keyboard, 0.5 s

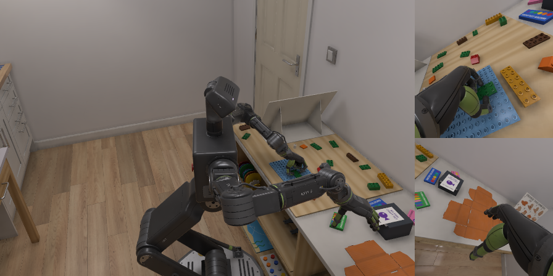R 431 850 819, 0 100 0, 100 0 3, 96, tips 15 -12 123, 21 106 124, 4 106 125, -13 107 122, -28 104 102. L 398 1099 1400, 5 98 -20, -96 -2 -29, 16, tips 17 -25 107, 17 -67 108, 6 -45 63, -10 -43 56, -22 -41 51. Base. Camera 1118, -2 52 85, 100 5 0

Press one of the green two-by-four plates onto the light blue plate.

L> a1 r8 i11 j3 z6 thumb 0 2 0 index 0 -2 0 middle 0 2 8 ring 0 3 9 little 1 2 6
